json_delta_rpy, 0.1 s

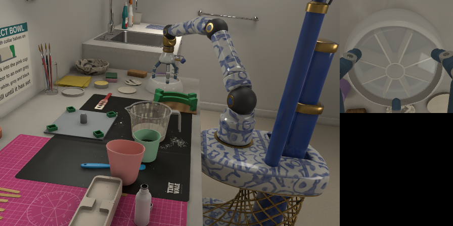R 394 -460 66, 0 0 -100, 73 69 0, 125, tips 0 -70 147, 61 35 147, -61 35 147. Base. Camera 294 1059 549, 3 -91 -41, -99 -8 10

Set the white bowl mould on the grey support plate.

{"arm": {"grip": 1.00}}
